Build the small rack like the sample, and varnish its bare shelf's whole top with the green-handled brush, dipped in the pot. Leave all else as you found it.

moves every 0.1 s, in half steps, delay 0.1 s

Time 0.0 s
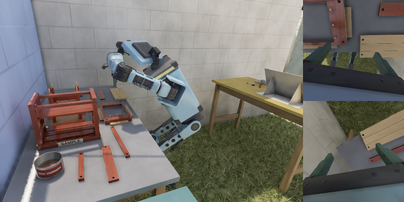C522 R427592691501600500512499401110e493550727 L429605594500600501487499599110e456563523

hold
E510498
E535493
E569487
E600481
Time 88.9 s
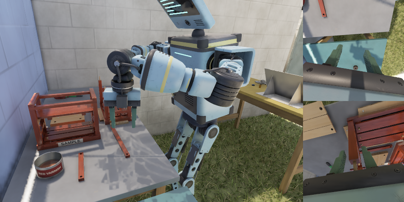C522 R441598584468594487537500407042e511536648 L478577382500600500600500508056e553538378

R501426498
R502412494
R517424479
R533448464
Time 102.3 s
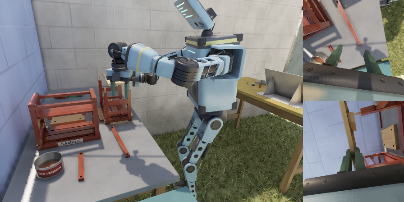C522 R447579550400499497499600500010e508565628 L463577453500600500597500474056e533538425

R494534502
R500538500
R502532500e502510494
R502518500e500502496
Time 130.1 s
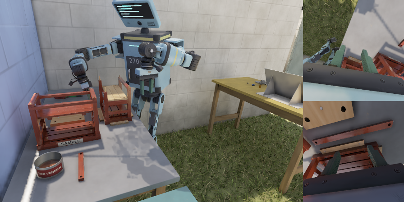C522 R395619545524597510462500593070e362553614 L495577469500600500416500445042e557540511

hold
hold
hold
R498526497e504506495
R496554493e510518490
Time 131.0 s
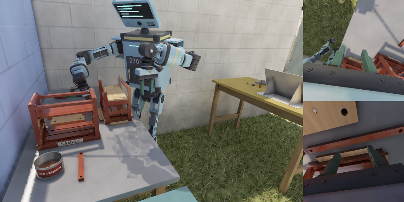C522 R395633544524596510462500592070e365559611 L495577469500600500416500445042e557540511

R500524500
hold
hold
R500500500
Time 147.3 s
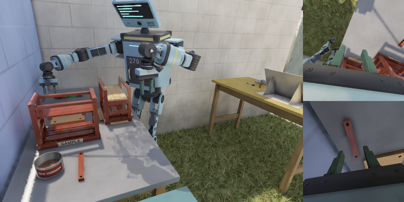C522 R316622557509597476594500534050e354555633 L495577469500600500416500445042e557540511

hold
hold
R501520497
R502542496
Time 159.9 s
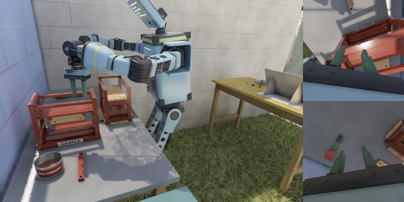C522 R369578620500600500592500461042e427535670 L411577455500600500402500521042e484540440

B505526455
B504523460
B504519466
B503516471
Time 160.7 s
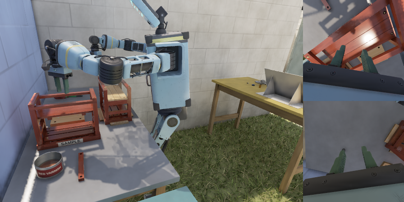C522 R382578633501600500582499442042e450535669 L389577462500600500409500541042e458540432

hold
hold
hold
hold
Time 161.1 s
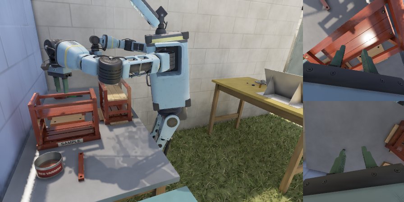C522 R383578633501600500581499442042e450535669 L389577462500600500409500541042e457540432

hold
L509490486504496498500
L519480471506490498508
L534484447512480496500
L547496430516474495500
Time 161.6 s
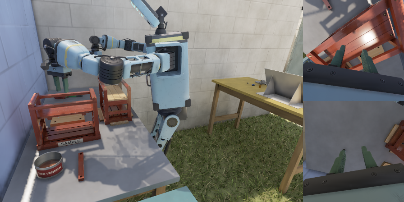C522 R383578633501600500581499442042e450535669 L390575459501600502407500538046e460540430

L551504420518472495500
L551512420518472495500
L547532426518474497500
L541552434516476499500
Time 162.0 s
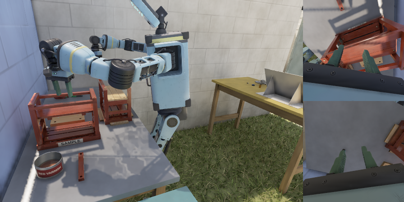C522 R383578633501600500581499442042e450535669 L401575443502599516402500518050e473541419

L538564437514478499500
L536568439514480501500
L536572441516480503500
L536572441516478503500
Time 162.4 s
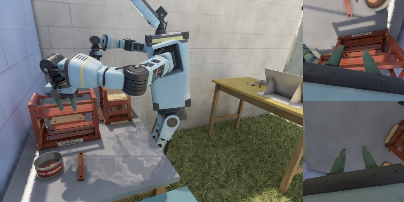C522 R383578633501600500581499442042e450535669 L410588429499596527400499501050e487545412

L536570441514478501500
L536570439514480501500
L534570439514480503500
L534570441514480503500
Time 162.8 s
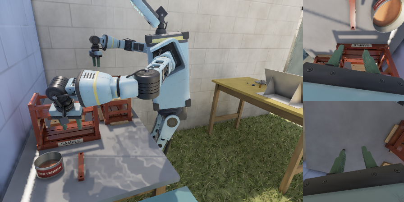C522 R383578633501600500581499442042e450535669 L417604416493592538401499485050e497547409

L534566445514480501500
L530562449512482500500
L522546461508486500500e500506502
L515532473506490500500
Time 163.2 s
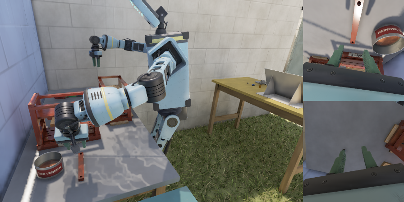C522 R383578633501600500581499442042e450535669 L425618403486588545404500471050e501550408

L507514486
hold
hold
hold
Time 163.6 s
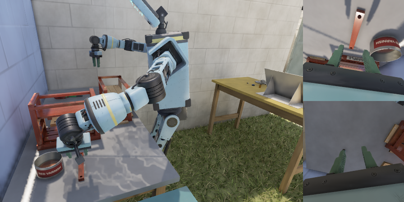C522 R383578633501600500581499442042e450535669 L427622400484587547406500466050e500551409

L502518500500498502500
L502540502
L502554502500498500500
L500558500
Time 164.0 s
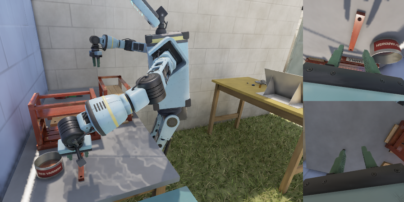C522 R383578633501600500581499442042e450535669 L427626400482587547406500466050e500552409

L500560500
L500556500
L500546500
L500532500
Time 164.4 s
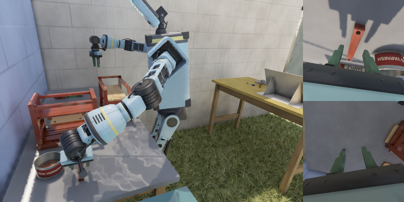C522 R383578633501600500581499442042e450535669 L427639400482587547406500465050e496559412

L500518502
hold
L500500500
L500500500500500500460
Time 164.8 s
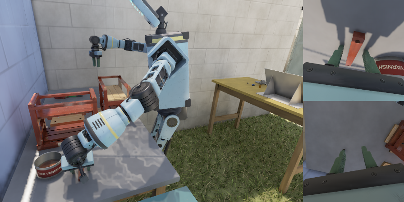C522 R383578633501600500581499442042e450535669 L427644400482587547406500465050e494562413

L500500500500500500460
L500500500500500500460
L500500500500500500468
hold
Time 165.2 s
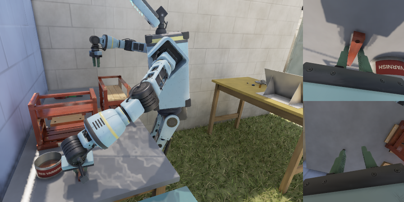C522 R383578633501600500581499442042e450535669 L427644400482587547406500465022e494562413

hold
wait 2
L500472500
L500442500
L502416504500502500500
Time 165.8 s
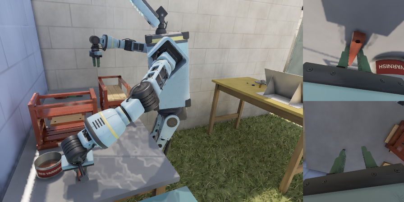C522 R383578633501600500581499442042e450535669 L427642400482587547406500465021e495560412

L503402514500506500500
L505394526500510500500
L505394536502514500500
L506398544502518500500
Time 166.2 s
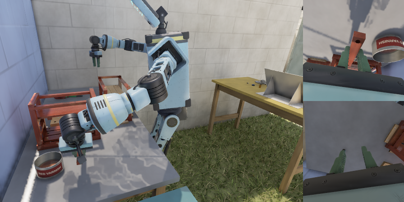C522 R383578633501600500581499442042e450535669 L427621403484587547405499469021e503549408

L506400548502520500500
L506400548500520500500
L506400548500520500500
L506402548502520500500
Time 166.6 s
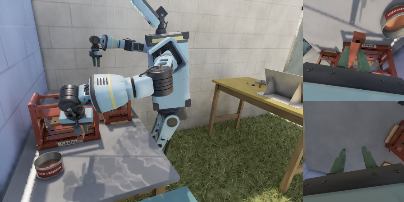C522 R383578633501600500581499442042e450535669 L429599413490587549402499482021e508542406

L508404550502520498500
L510414560500524498500
L509428572500530500500
L511456584502534500500
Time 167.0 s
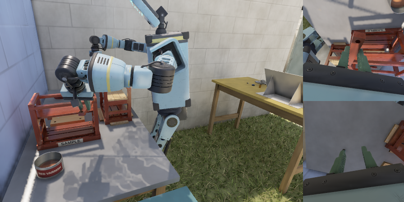C522 R383578633501600500581499442042e450535669 L431578425499587549400500499021e508540406

L512482591502536500500e472504505
L512496593502538498500e466506507
L512498593502538500500e462508509
L512502591500536500500
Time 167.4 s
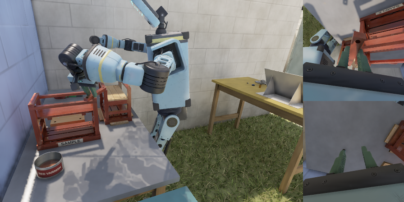C522 R383578633501600500581499442042e450535669 L433572442510587549402499522021e501541407

L515500591500536500500
L512500591502536500500
L513498591502538500500
L513498591500538500500
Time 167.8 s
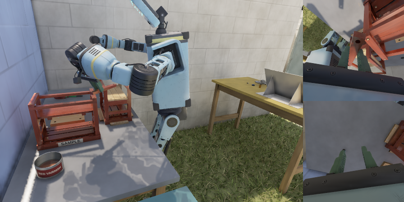C522 R383578633501600500581499442042e450535669 L436573464525587543414499551021e491544410

L513500591500538498500
L511500588500536498500
L511500588500536500500e426510545
L511500590502536500500e428496549
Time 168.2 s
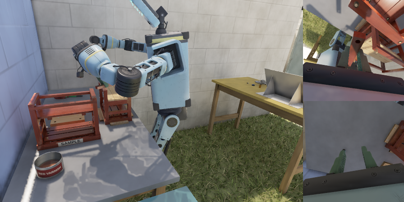C522 R383578633501600500581499442042e450535669 L439572484537587534432500573021e476548418

L513500589502538500500e430486553
L511502584502536500500e434478555
L509510576500532500500e442484556
L506522548500520500500
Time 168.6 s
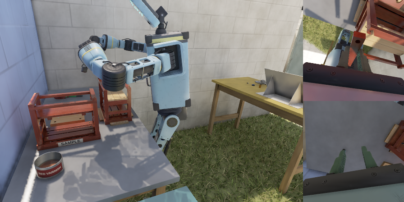C522 R383578633500600500581499442042e450535669 L441573503545587523455500589021e460545430

L503530522500508500500
L502524504
hold
hold
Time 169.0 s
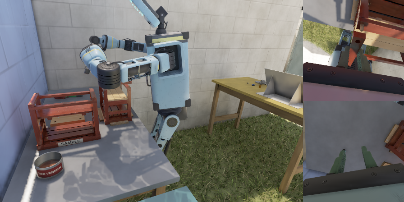C522 R383578633501600500581499442042e450535669 L442578510547587518464500593021e455547435

hold
hold
L496500504500500502500
L492500506500500504500
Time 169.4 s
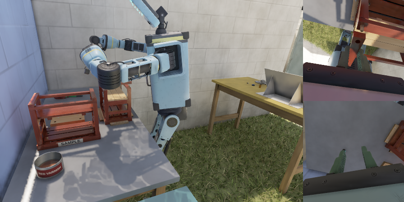C522 R383578633501600500581499442042e450535669 L442578510547587518464500593021e455547435

L494502506
L496506504
L498510502
L500512500
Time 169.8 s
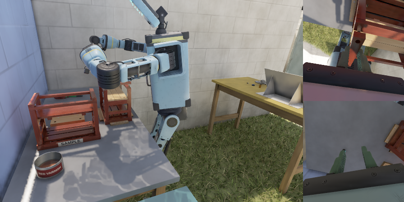C522 R383578633501600500581499442042e450535669 L441578511545588518464500593021e455547436

L500512500
L500510500
L500510500
L500512500
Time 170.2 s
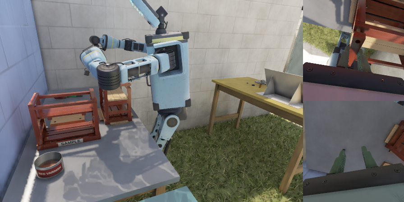C522 R383578633501600500581499442042e450535669 L441581511545587518464500593021e455548436

L500512498
L500510498
L500510500
L500510500
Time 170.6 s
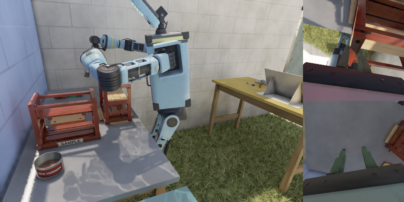C522 R383578633501600500581499442042e450535669 L441583511545588518464500593021e455549436

L500512500
L500512500
L500512500
L500500500500500500500
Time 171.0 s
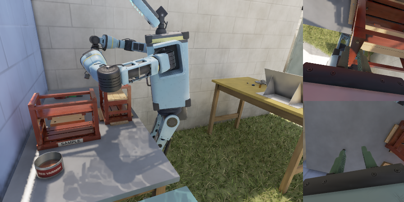C522 R383578633501600500581499442042e450535669 L441585511545587518464499593021e456550436

hold
hold
hold
hold
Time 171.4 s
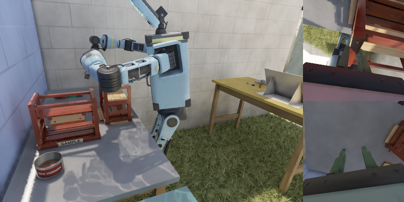C522 R383578633501600500581499442042e450535669 L441585511546587518464499593021e455550436

hold
L500500500498500502521
hold
hold
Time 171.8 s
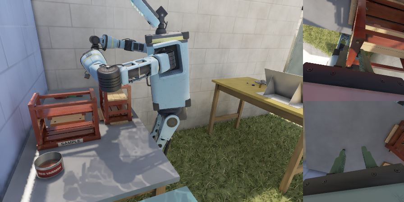C522 R383578633501600500581499442042e450535669 L441585511545588518464500593035e455550436

hold
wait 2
R480520495494508508512 L500474500
R460544488489516516500 L496450492500496500500
R441566484483522521500 L479454461500480500500
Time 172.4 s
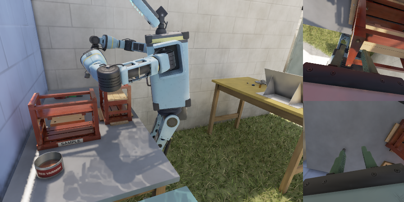C522 R382578633500600499581500442042e450536669 L441585511545588517464500593042e455549436

R429576479479526527500 L461476430500464500500
R423582475479530531500 L451492410500454500500
R419584475479532531500 L450498404500452500500
R419584479477532531500 L450502404500452500500
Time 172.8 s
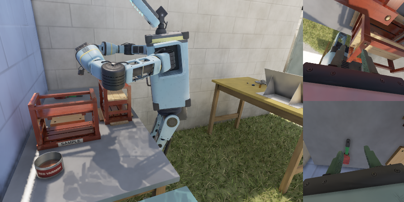C522 R367595628479597486567504426054e449545667 L434577498539588527443500582042e463546427

R421582481477530533500e493550478 L448502406500452500500
R425578481479530531500 L449502410500454500500
R431572481479528529500 L455502416500456500500
R445558486483522523500 L464504435498466500500
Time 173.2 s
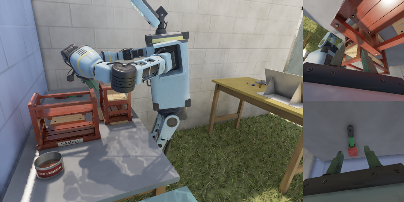C522 R350613624454586479547503412054e447556662 L423577478527587540418500557042e474544419

R462540493489514516500 L476502455498478500500
R480518497496508508500 L487500479
R494506500 L496500494500496500500
R500500498500500502500
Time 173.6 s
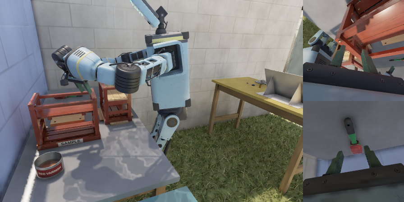C522 R341622622442578477536500407054e446563656 L417577467520587544409500541042e477544417

R500500498
R500500500
hold
hold
R500524500
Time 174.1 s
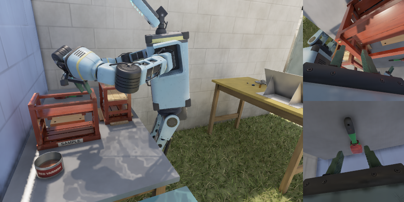C522 R341622621441578477536500407054e446563656 L417577467520587544408500540042e478544417

R500552500
R502570500
R500568502500500500500
R502562502
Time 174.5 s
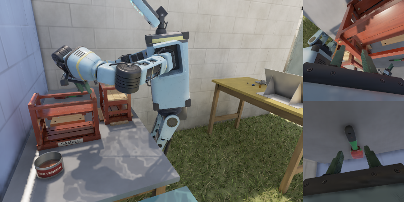C522 R341631621441578477536500407054e446568652 L417577467520587544408500540042e478544417

R500548502500498500500
R500526500
hold
R500500500
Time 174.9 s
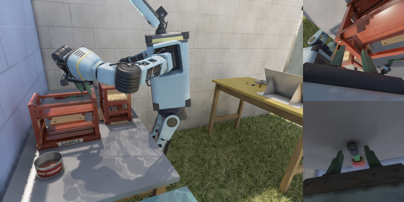C522 R340640622441578476537500407054e445573646 L417577467520588544408500540042e478544417

hold
R500502500
R500504500
R500508500
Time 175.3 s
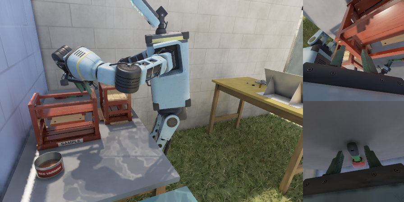C522 R340641621441578476537500407054e445573646 L417577467520587544408500540042e478544417

R502510500
R502510500
R500510502
R500512502
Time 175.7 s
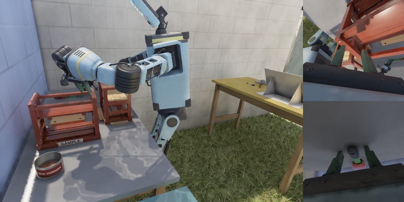C522 R341643621441577476537500407054e445574645 L417577467520587544408500540042e478544417

R500500500
hold
hold
hold
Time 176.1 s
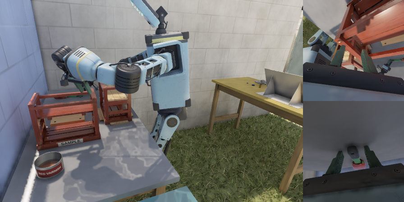C522 R341643621442578476537499407054e445574645 L417577467520587544408500540042e478544417

hold
hold
R498500502500500500460
R498500502500502498460
R498500500500502500460
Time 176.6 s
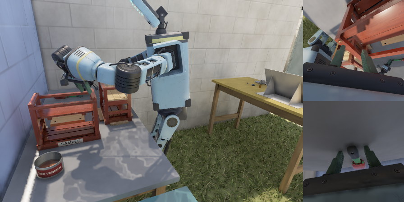C522 R341643622442578476537500407047e445574645 L417577467520587544408500540042e478544417

R500500498500500500467
hold
hold
hold
